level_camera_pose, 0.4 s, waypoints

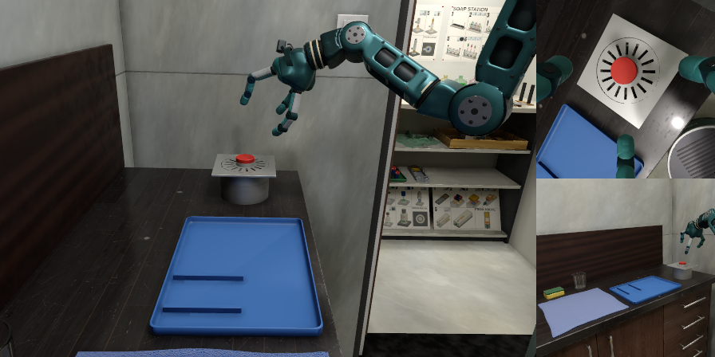R 6 215 933, -48 84 25, 87 49 4, 100, tips 0 -58 152, 50 29 152, -50 29 152. Base. Camera 421, 1 37 93, 100 -3 0
R502554483452584525587549504100t500500500i500500500m500500500 B500500500

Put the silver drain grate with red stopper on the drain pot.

R503551483447580528584554504100i500501500m500501500 B501500500
